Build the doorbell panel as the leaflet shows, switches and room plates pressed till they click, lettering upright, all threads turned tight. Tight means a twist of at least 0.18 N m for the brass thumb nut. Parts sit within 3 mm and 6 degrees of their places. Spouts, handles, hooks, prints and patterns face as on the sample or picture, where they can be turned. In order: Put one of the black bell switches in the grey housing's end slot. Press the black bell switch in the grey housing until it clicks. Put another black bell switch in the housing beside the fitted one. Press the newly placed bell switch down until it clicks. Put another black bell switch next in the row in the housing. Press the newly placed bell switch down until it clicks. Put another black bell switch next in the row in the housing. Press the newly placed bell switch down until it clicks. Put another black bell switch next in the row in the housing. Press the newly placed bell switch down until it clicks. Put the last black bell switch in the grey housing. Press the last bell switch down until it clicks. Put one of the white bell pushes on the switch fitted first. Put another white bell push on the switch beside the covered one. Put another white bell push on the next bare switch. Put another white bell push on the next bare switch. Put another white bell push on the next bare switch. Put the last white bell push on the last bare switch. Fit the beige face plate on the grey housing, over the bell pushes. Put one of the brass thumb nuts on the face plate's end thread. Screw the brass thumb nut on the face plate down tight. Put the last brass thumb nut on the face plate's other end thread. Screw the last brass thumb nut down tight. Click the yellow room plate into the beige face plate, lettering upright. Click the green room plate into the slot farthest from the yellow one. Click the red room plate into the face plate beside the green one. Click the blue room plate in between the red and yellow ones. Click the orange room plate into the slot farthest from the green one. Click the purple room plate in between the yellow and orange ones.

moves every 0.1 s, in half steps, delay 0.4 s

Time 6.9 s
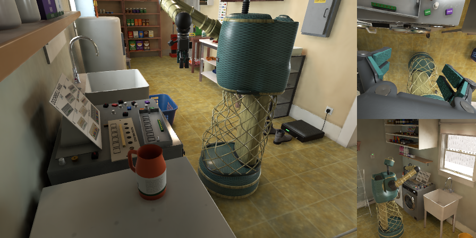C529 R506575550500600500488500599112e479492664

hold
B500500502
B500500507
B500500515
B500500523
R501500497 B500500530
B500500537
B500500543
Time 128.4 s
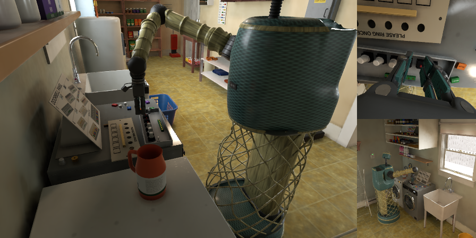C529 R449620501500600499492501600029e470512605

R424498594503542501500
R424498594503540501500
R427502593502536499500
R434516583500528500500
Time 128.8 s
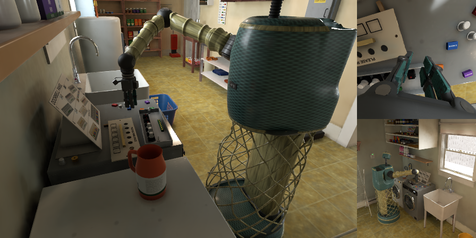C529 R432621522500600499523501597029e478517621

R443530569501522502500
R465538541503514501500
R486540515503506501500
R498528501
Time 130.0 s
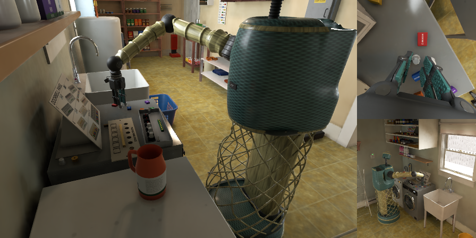C529 R409631550500600500557500582029e484526631

R501508497
R501514497500502500500
R501520497
R499522498
R500518500
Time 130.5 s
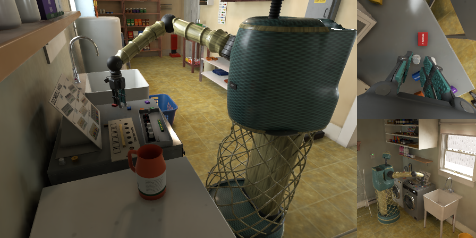C529 R409631550500600500557500582029e484526631

R502508499
R502502499
hold
hold
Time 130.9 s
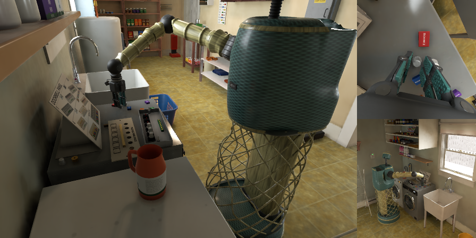C529 R409635550500600500558500582029e482527630

R499498498500500500471
hold
hold
hold
hold
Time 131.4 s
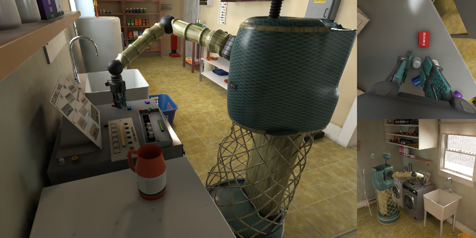C529 R409636550500600500558500582029e482528629

hold
R502496499
R502484499
R503466497
R513444483500496500500
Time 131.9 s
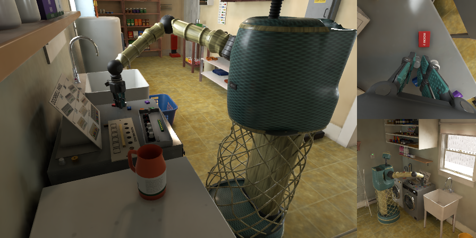C529 R409636550500600500558500582015e482528629

R527434468500490500500
R548442446502482499500
R564460426501474497500
R572480418499466498500
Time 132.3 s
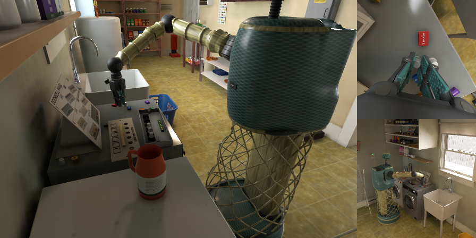C529 R410631549500600500557500582015e483526630

R575492414499460498500
R575498414499456498500
R575500414499454498500
R575500414499456498500e469490457
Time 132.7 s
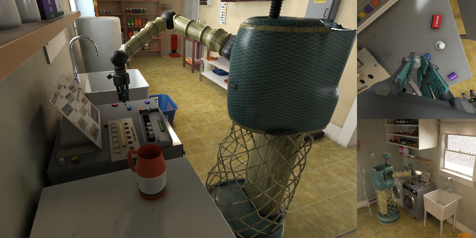C529 R421620537500600500543500590015e484521629

R576500412497456499500
R576502412497458499500
R575502414499462498500
R566508426500472500500
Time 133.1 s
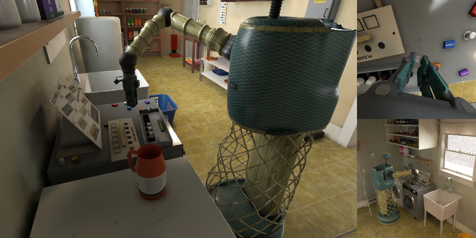C529 R437620519500600501512499599015e479516622

R553518438498480501500
R532528464497488499500
R512532486499494498500
R503526497
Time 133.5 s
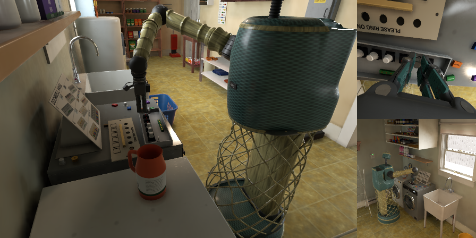C529 R455621499500600501480499598015e470512605

R500514500
R500504500
hold
hold
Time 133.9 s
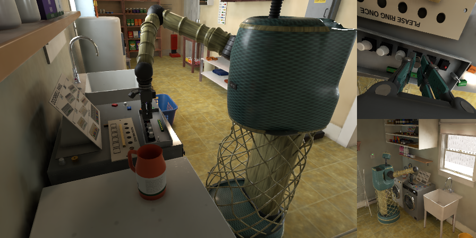C529 R460626494500600501474500597015e466513600

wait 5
R502502499
R502504499
R502506499
R502508499
R502508499
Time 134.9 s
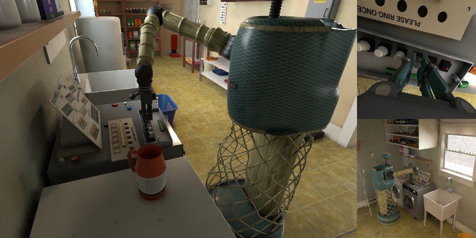C529 R460627494500600500474500597015e466514599

R500508500
R500510500
hold
hold
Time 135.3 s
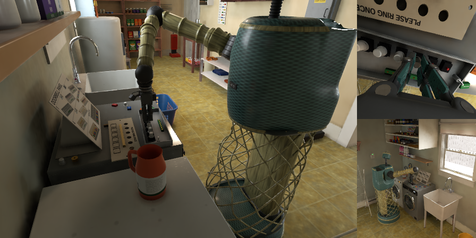C529 R460629494500600500475500597015e465515599

R502500499
hold
hold
R500498500500500500514
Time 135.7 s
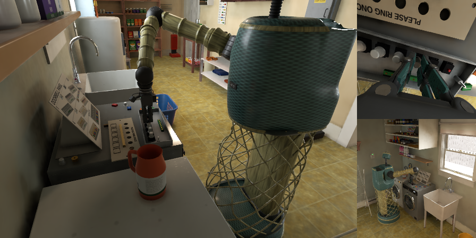C529 R460631494500600500475500597015e465516598

R500494500
R499482498
R499466503e511492515
R484454522500506500500
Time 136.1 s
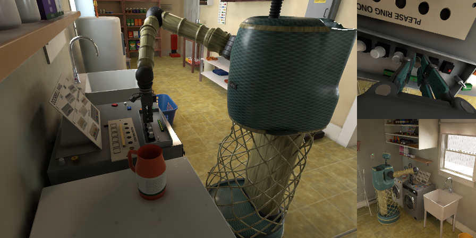C529 R460631494500600500474500597015e465516598

R467452547500512500500
R450470573500522500500
R439490589500534500500
R434500593500542500500
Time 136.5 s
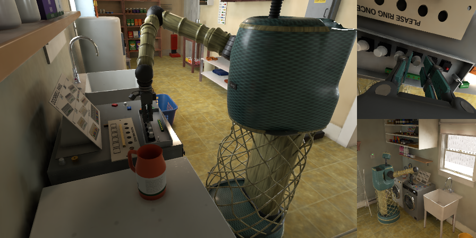C529 R460627494500600500474500597029e466514600

R432500596502546499500
R434500595503550501500
R434500595501554502500e540528556
R434500595501552502500
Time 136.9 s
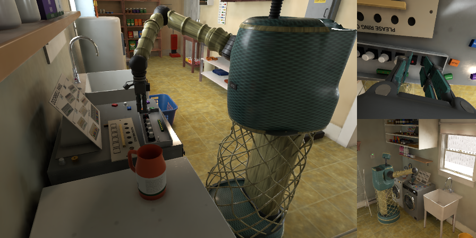C529 R450620509500600500491500600029e475515615

R434500595503550501500
R434500593503548501500
R435502591503544501500
R445518581503534501500
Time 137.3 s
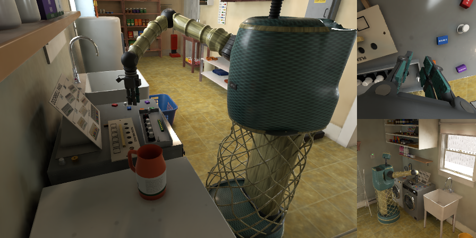C529 R433620532500600499533501594029e487521632

R456534565501524502500
R473540534501516502500
R489538512503508501500
R498526501
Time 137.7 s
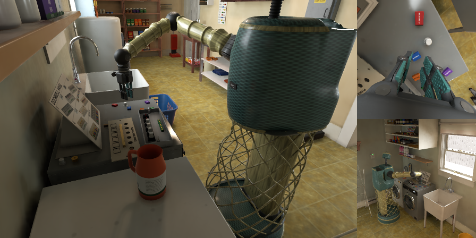C529 R420621550501600499560500580029e491524638

R501512497
R501504497
hold
hold
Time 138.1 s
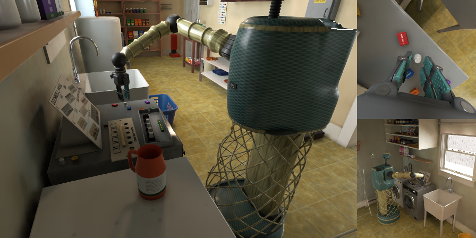C529 R414630560501600500571500571029e491527638

hold
hold
hold
hold
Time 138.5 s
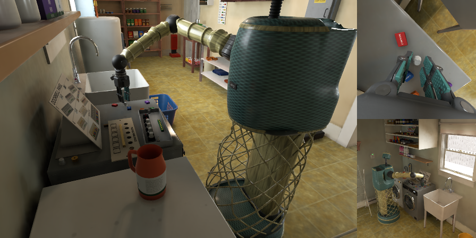C529 R414631560500600500571500571029e491527638

R502486499500500500540
R502472499500500500540
R499458498500500500540
R499452498500500500540
R500458500500500500540
R502470499
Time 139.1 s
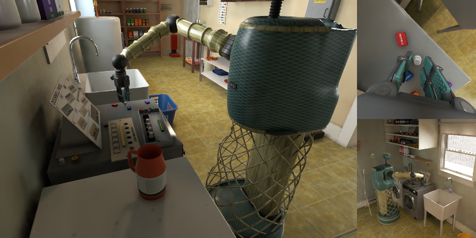C529 R414629560500600500570500571039e492527639

R502484499
R500490500
hold
hold
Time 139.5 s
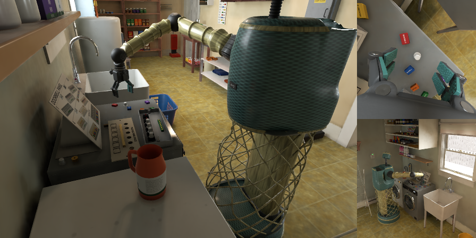C529 R414621559500600500570500571106e494525640

hold
hold
hold
hold
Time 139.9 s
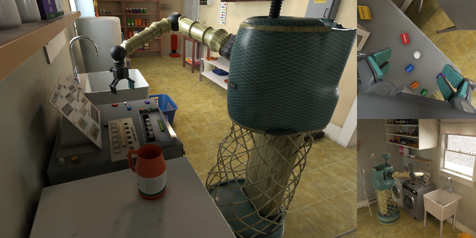C529 R414618560500600500570500571112e494524640

R501498497
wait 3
R503510497500500500460
R504524494500500500460
R503538495500500500460e490514495
R501546497500500500460e491518497
R502542499500500500460
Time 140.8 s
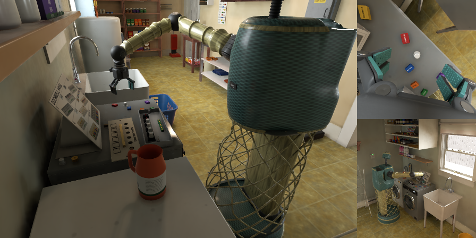C529 R414618559500600500570500571112e494524640

R502530499500500500469
R501516497
R501506497
R502502499
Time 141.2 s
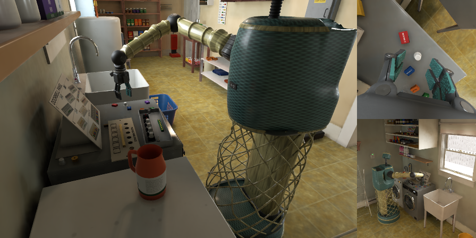C529 R414626559500600500571500571060e492526639

hold
hold
hold
hold
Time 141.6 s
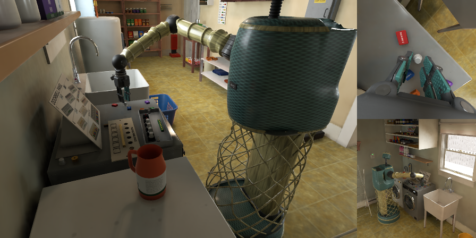C529 R414630559500600500571500571029e491528638

hold
R499500498
hold
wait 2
R502506499
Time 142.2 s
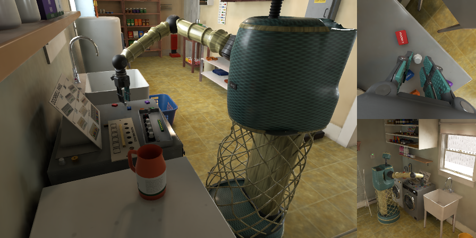C529 R414631559500600500571500571029e491528638

R500514500
R500520500
R500520500
R500514500
R501508497
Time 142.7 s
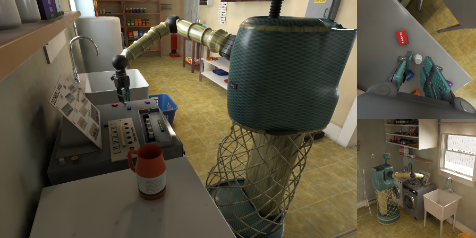C529 R414632559500600500571500571029e490528638

R501504497
hold
hold
R502498499500500500471
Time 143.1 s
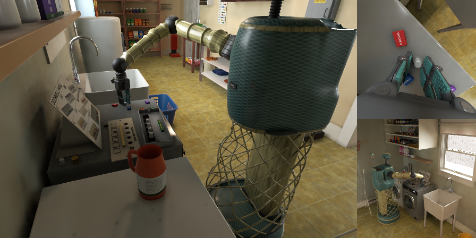C529 R414636559501600500571500571029e490529637

hold
hold
hold
hold
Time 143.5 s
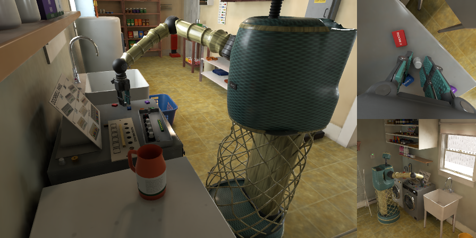C529 R414636559500600500571500571029e489529637

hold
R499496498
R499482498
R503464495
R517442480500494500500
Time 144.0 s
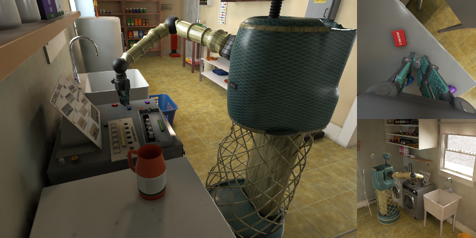C529 R414636559500600500571500571014e489529637

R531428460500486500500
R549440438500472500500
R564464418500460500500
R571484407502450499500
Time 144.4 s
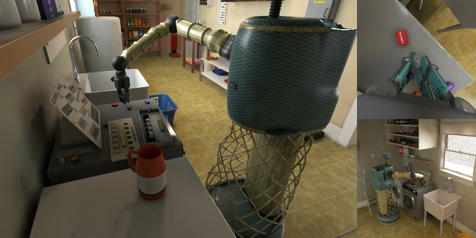C529 R415629557500600500569500572016e491527638

R574496404499442498500
R574500404499438498500e466488461
R574500404499438498500
R574500404499440498500
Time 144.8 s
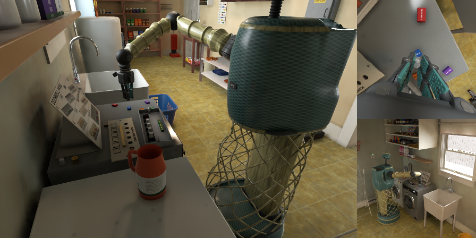C529 R426620544499600500551500586015e491523637

R574502406499446498500
R568508412497456499500
R556516427497466499500
R536528455499480498500
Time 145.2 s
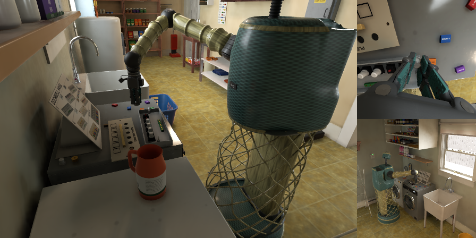C529 R442620523499600501507499600014e484518628

R516536478499490498500
R504528492
R502514499
R502504499
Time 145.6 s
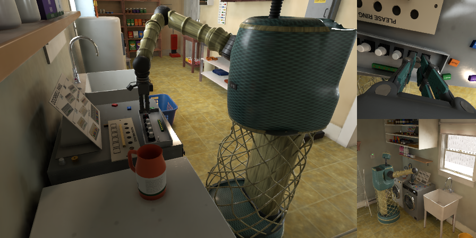C529 R456623506500600501476499597014e473514612

hold
R500500500
hold
R500500500
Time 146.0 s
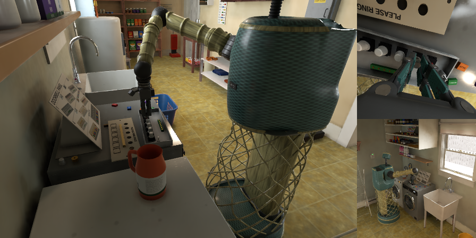C529 R457627505500600500474500597014e472516610

hold
hold
hold
R502504499
R502506499
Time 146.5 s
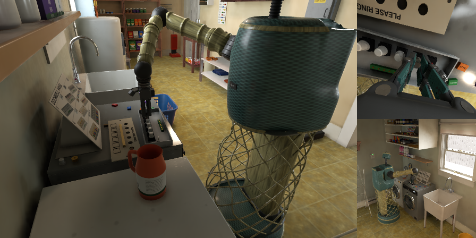C529 R457627505500600500474500597014e472516610

R502506499
R500506500
R500508500
R502510499
R502510499
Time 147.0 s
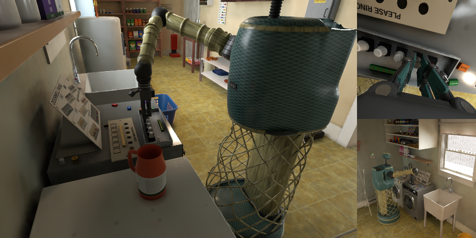C529 R457628505500600500474500597014e471516610

hold
R500502500e500508506
hold
hold
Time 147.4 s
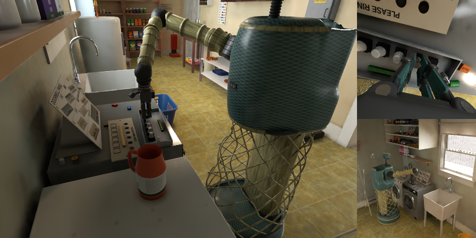C529 R457630505500600500474500597014e471517610

R500500500500500500515
R500496500
R500482500
R498464494
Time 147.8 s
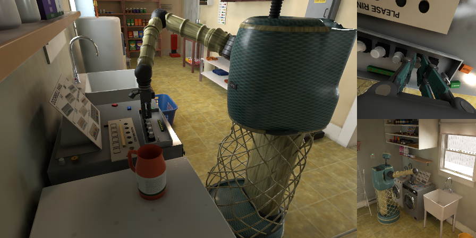C529 R457630505500600500474500597014e471518610

R485454473500504500500
R469454449503508501500
R454472423503514501500
R449490403503520501500
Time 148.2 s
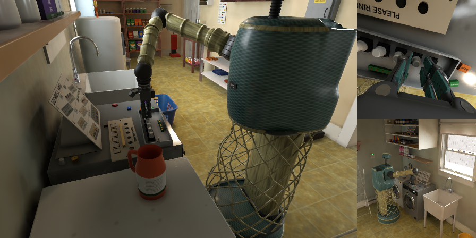C529 R457627505500600500474500597029e472516611

R451500394503524503500
R456500390504528505500
R459500389502530506500
R461500388502534506500
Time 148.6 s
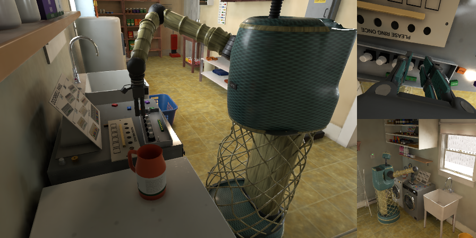C529 R449620492500600501482499598029e468512601

R461500388502536508500
R459500387502536508500
R459500387502538508500
R458502390503540510500
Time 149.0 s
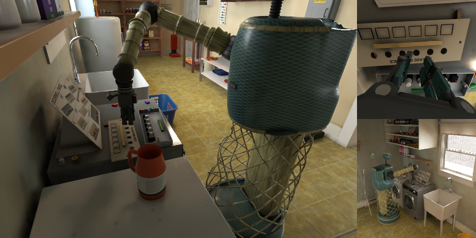C529 R438620466498600505508495600029e457509568

R452500393501538510500
R449500395501538510500
R439500402501538510500
R428502410501536510500
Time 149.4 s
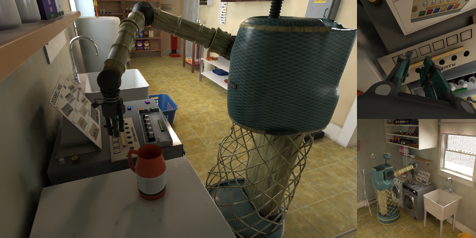C529 R430620444495600509532493594029e455510548

R414502425501534510500
R402500446499532511500
R389500475499528511500
R387506503501524508500
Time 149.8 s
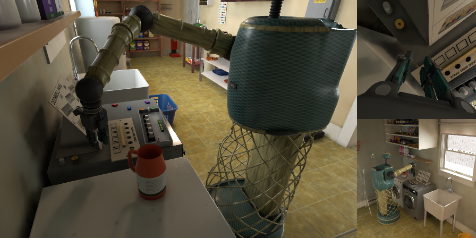C529 R418620422492599513558494581029e455515522

R400520522501520508500
R421534530500516506500
R453540524500510506500
R479540513
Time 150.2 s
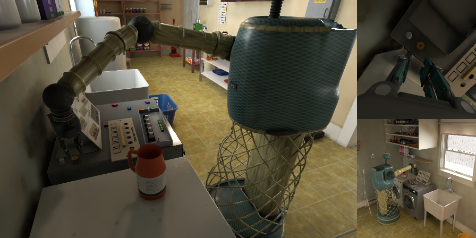C529 R393620413490598516577498564029e457528502

R496528506
R499516503
R499506503
R499502503500502500500
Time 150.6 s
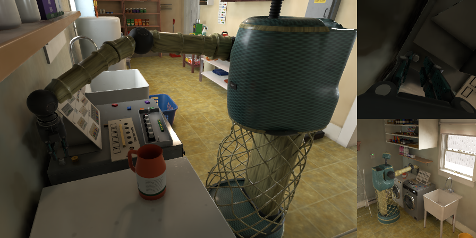C529 R382627416489598517582500558029e457536499

hold
hold
hold
hold
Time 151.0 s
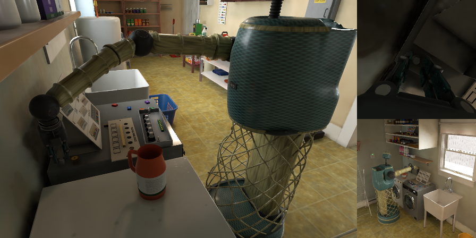C529 R382631417488598517582500558029e456538499

hold
R498508501
R499516503
R499520503
R498520501
R500516500
R502510499
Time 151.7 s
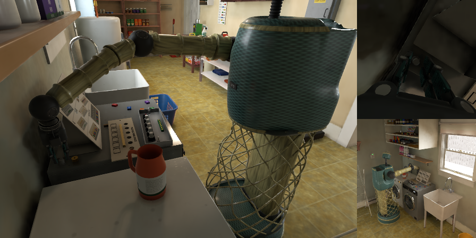C529 R381632417488598517582500557029e456539499

R502504499
hold
R500500500
hold
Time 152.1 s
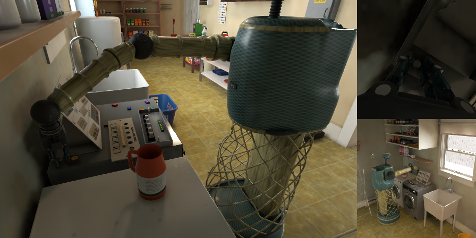C529 R381636417488598517582500557029e456541499

hold
hold
R500500500500500500471
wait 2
R502498499
hold
